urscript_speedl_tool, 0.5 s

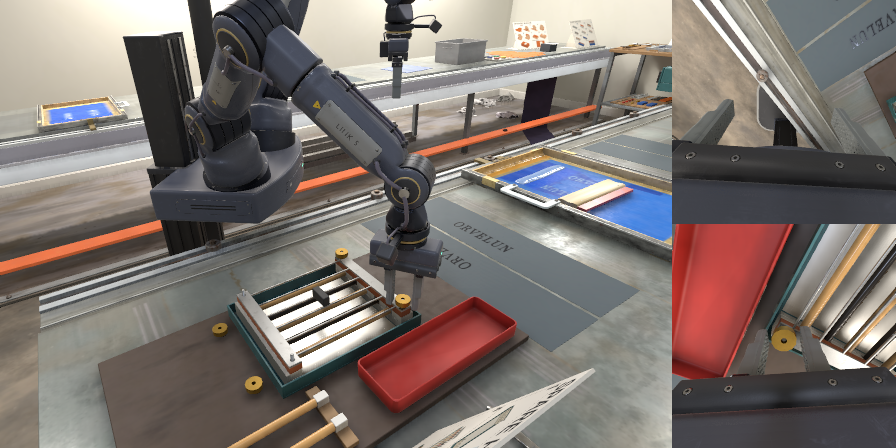R 103 469 579, 0 100 0, -92 0 39, 35. L 150 214 1111, 0 100 0, -13 0 -99, 110. Base. Camera 544, -1 48 88, 100 3 0

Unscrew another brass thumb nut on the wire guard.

speedl(in_tool([0.000, 0.000, 0.001, 0.01, -0.01, 2.06]), a=5) # right
rq_move(255) # right
speedl(in_tool([0.000, 0.000, 0.000, 0.00, 0.00, 0.00]), a=5) # left
rq_move(0) # left
set_base([0.000, 0.000, 0.000])
